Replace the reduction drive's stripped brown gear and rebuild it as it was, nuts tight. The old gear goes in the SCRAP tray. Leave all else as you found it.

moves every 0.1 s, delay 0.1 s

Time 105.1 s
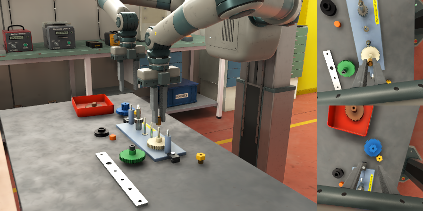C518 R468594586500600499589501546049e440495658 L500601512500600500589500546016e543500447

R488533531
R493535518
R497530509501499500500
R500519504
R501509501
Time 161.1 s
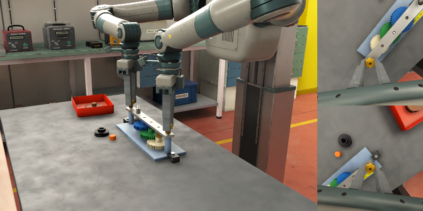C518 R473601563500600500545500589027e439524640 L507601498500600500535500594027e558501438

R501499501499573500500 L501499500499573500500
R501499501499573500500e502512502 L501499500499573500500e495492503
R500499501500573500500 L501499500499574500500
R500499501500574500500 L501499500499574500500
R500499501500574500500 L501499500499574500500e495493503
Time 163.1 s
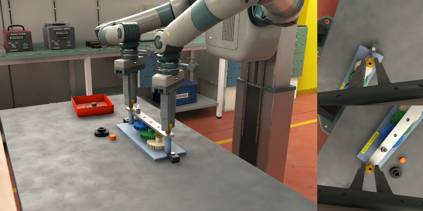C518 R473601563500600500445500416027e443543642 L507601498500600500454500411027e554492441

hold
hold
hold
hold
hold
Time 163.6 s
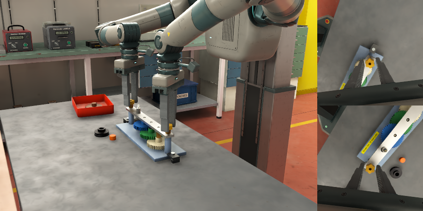C518 R473601563500600500445500416037e443543642 L507601498500600500455500411037e555492441

R500499500500496500500 L500499501500496500500
R500499500500481500500 L500499501500481500500
R501499500500463500500 L501499501500463501500
R501499501500446500500e496486499 L501499501500445501500e501504500
R501499501500435500500 L502499501500435500500
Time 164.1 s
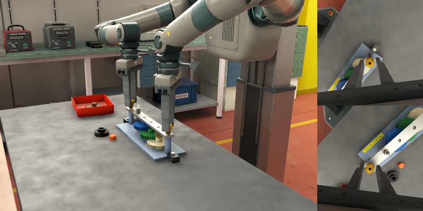C518 R473601563500600500468500405037e443542642 L507601498500600500478500402037e555492441

R501499501500429501500 L501499501500429500500
R501499501500427500500 L501499501500427500500
R501499501500427500500 L501499501500427500500e500507499
R501499500500427500500 L501499501500427500500
R501499501500426500500e496484500 L501499501500426500500
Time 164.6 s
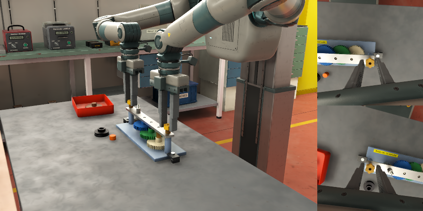C518 R473601563500600500562500422037e441536641 L507601498500600500570500429037e556495440

R501499501500426500500 L501500501500426501500
R500499501500426500500 L500500501500426501500e502507498
R500499500500426500500 L501499500500426500500
R501499501500426500500 L500499500500426500500
R501499501500427500500e498486499 L500499501500426500500e500507499
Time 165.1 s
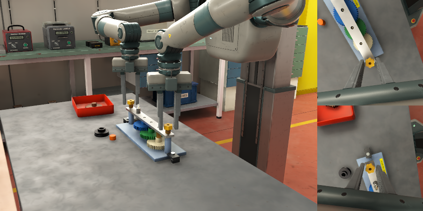C518 R473601563499600500599501515037e440530641 L507601498500600500597500525037e557498439

R501499501500427500500 L501499501500427500500
R501499501500427500500 L501499501500427500500
R501499501500426500500 L501499501500426500500e500506499
R501499501501426500500 L501499501500426501500
R500499500501426500500 L500499501500426501500
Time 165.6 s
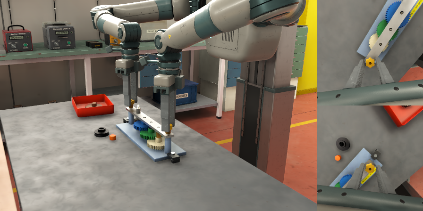C518 R473601563500600500537500593037e439525641 L507601498500600500527500596037e558501439

R500499500500426500500 L501499501500426501500e503508498
R501499501500426500500e499489497 L501500501500426500500
R501499501500426500500 L501499501501427500500
R501498501500427500500 L500499501501427500500
R501500501500428500500 L501500501500428501500e501508499
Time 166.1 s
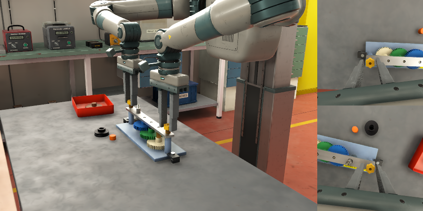C518 R473601563500600500438500579037e439520639 L507601498500600500430500572037e558503438

R500499501500433500500 L501499501500432501500
R500499501500441501500 L501499501500441501500
R500499501500461500500 L501499501500461500500
R501499501500479500500 L501499501500479500500
hold
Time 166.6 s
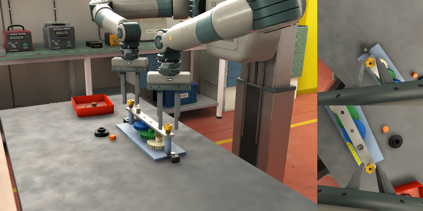C518 R473601563500600500400500509037e438517639 L507601498500600500400500498037e560507437

hold
L501499501500500500500
R501499501500500500463 L501499501500500500463
hold
hold
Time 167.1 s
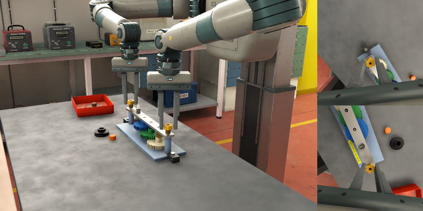C518 R473601563500600500400500505027e438517639 L507601498500600500400500494027e560507437

hold
L501499501500501500500
R501499500500511500500e500498498 L501499501500512500500
R501499501500529500500 L501499501500529500500
R501499501500548500500 L501499501500547500500e498493501
R501499501500561500500 L501499501500560500500
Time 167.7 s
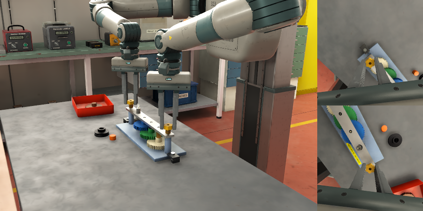C518 R473601563500600500403500523027e438516639 L507601498500600500401500513027e560507437

R501499501500568500500 L501499501500568500500
R501499500500572500500 L501499500499572500500e495492503
R501499500500573500500 L501499500499573500500
R501499500500574500500 L501499500499573500500
R501499500500574500500 L501499500499574500500e494493504
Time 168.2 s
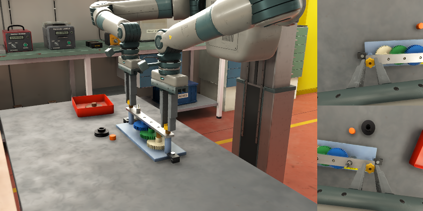C518 R473601563500600500464500593027e439521640 L507601498499600500454499589027e559503438

R501499500500574500500 L501499500499574500500
R501499500500574500500e501511501 L501499500499574500500
R501499500500573500500 L501499500499574500500
R501499500500573500500 L501499500499574500500e494492504
R501499500500574500500 L501499500499574500500
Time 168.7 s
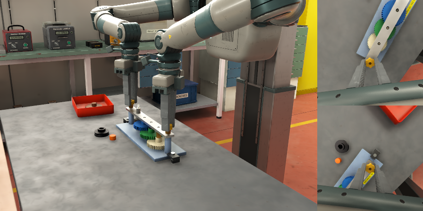C518 R473601563500600500563500578027e439525640 L507601498500600501554499584027e558501438

R501499501500574500500 L501499500499574500500
R501499501500574500500e502511501 L501499500499573500500e494492504
R501499501500574500500 L501499500499573501500
R501499501500574500500 L501499500499574501500
R501499501500574500500 L501499500499574501500e496492503
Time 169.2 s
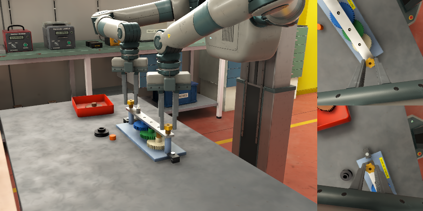C518 R473601563500600500599500485027e440530641 L507601498500600501600500496027e557497439

R501499501500573500500 L501499500499574501500
R501499501500573500500 L501499500499574501500
R501499501500574500500e503513501 L501499500499574501500e496493503
R501499501500574500500 L501499500499574500500
R501499501500574500500 L501499500500573500500
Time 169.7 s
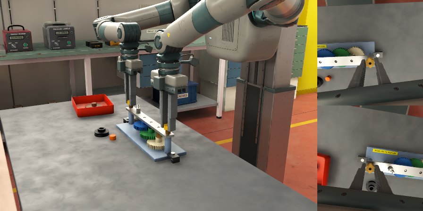C518 R473601563500600500536500407027e441536641 L507601498500600500546500411027e556495440

R501499501500570500500 L501499500500570500500
R501499501500565500500 L501499500499565500500e496494503
R501499501500550500500 L501499500499549500500
R501499501500530500500 L501499500499529500500
hold
